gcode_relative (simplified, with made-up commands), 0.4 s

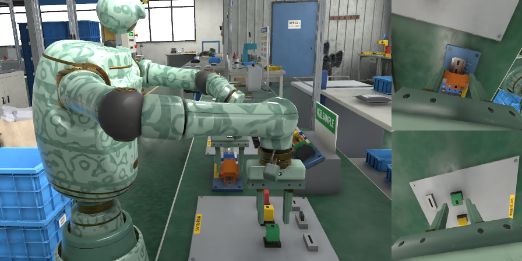R 554 -416 64, 0 0 -100, -100 1 0, 41. L 472 -94 49, 0 0 -100, -100 1 0, 55. Base. Camera 445 -1066 427, -7 96 -26, 100 7 -3

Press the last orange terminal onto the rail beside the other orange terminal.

T2 G91 G1 X0.7 Y0.1 Z-18.9 A0.0 B0.0 C0.0 S44.8
